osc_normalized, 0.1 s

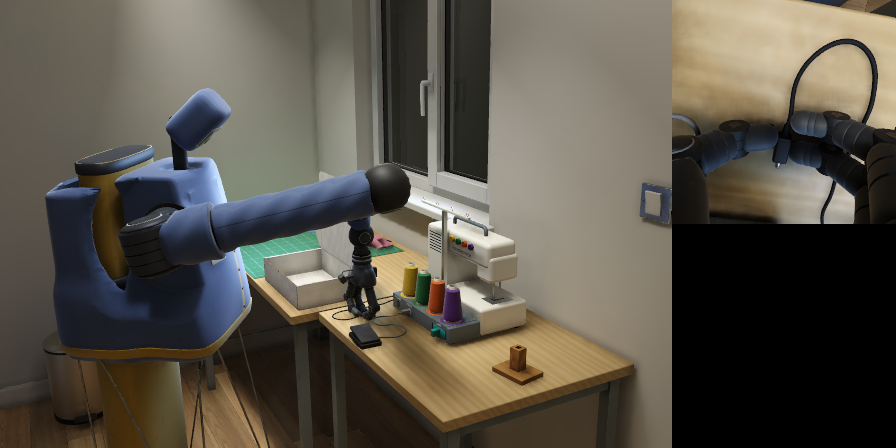R 474 297 3, 0 0 -100, -67 75 0, 10, tips 0 -17 159, 15 15 160, -15 15 160. Camera 835 -1647 858, -21 94 -27, 98 21 -4

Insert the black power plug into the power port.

[0.000, 0.000, 0.000, 0.000, 0.000, 0.000, 0.91, 0.000, -0.027, 0.001, 0.000, -0.008, 0.001, 0.000, 0.031, 0.002]
